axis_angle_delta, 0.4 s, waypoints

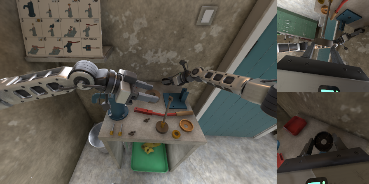R 693 -165 111, 60 55 -59, 68 -73 1, 62. L 379 -29 268, 20 -88 -43, 98 22 0, 51. Base. Head 3 41. Camera 124 4 493, 75 4 -66, 5 -100 0

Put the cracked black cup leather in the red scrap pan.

right position: 0.0 0.1 0.0; gripper: 5.8
left position: 0.0 0.0 0.0; rotation: -0.94 -0.34 0.02 0.1; gripper: 4.3
base: 0.0 0.0 5.2
head: 0.0 -0.1
